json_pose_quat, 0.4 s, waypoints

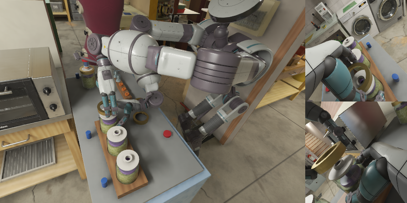R 775 227 83, 70 62 -34, 67 -75 0, 79, tips 21 8 153, 34 108 155, 9 107 154. L 781 234 188, 0 1 -100, 19 -98 -1, 78, tips 21 -9 153, 34 -107 155, 9 -108 154. Camera 783 772 673, -27 -71 -64, -96 27 11
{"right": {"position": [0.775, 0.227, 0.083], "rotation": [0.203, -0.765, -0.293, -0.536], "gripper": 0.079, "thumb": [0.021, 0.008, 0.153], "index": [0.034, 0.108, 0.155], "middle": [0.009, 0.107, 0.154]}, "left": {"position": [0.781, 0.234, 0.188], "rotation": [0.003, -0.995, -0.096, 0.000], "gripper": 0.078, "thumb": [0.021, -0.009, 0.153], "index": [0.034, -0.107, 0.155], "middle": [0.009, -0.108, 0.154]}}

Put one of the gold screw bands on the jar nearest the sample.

{"right": {"rotation": [0.205, -0.763, -0.291, -0.539], "gripper": 0.064, "thumb": [0.022, 0.036, 0.151], "index": [0.033, 0.093, 0.154], "middle": [0.009, 0.094, 0.153]}, "left": {"position": [0.781, 0.232, 0.156], "rotation": [0.003, -0.996, -0.093, -0.001], "gripper": 0.064, "thumb": [0.022, -0.037, 0.150], "index": [0.033, -0.093, 0.155], "middle": [0.009, -0.094, 0.152]}}
